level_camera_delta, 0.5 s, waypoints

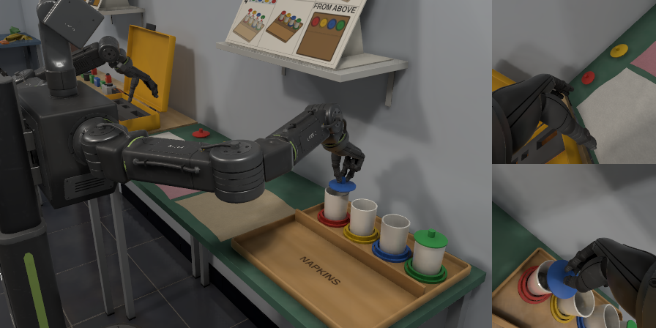R 239 511 1059, 0 100 0, 81 0 58, 6, tips 12 28 105, 20 45 106, 6 48 106, -8 36 47, -18 35 43. L -364 462 1610, 0 100 0, -81 0 -58, 81, tips 13 10 103, 18 -89 104, 3 -90 105, -11 -90 102, -24 -88 86. Base. Camera 645, 0 41 91, 100 0 0

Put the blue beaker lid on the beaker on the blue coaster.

R562500414500500499494t501514496i498493497m499493497r500500500l501499500 L500500500 B500500500
